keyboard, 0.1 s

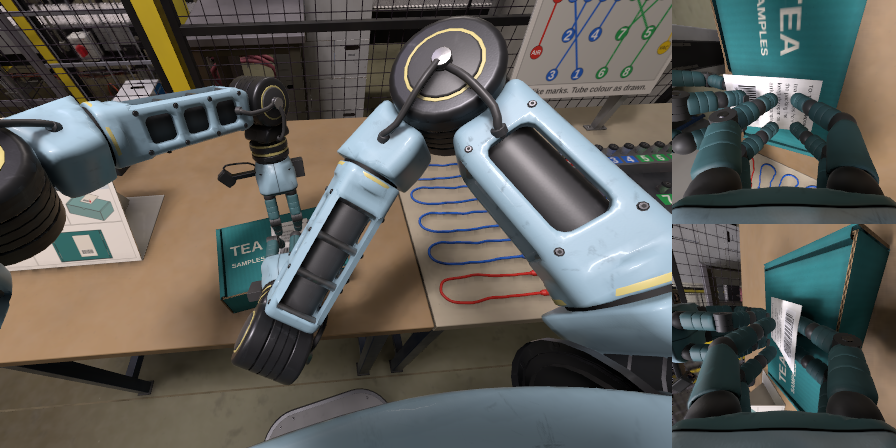R -76 449 260, -4 55 83, 19 82 -54, 17, tips 19 -16 131, 19 18 132, -19 16 131, -19 -16 131. L -93 447 323, 9 94 -31, -27 33 91, 12, tips 19 14 131, 19 -14 131, -19 -14 131, -19 15 131. Base. Camera 564, 0 81 58, 100 0 0

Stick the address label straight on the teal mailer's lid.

R> w1 q1 index 0 0 -1
